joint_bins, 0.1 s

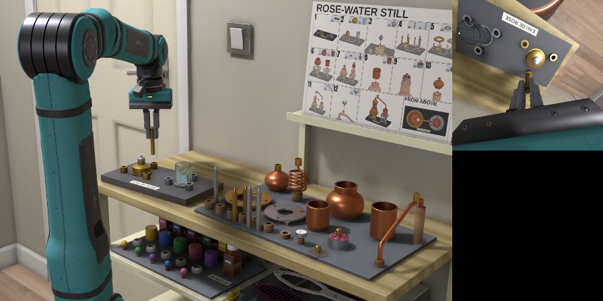R joints -42 -10 113 -1 77 -10, 424 329 124, 0 -1 -100, -79 61 -1, 10. Camera -443 -1133 598, 58 76 -29, 80 -61 0

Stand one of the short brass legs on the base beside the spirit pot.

128 129 129 128 127 128 0
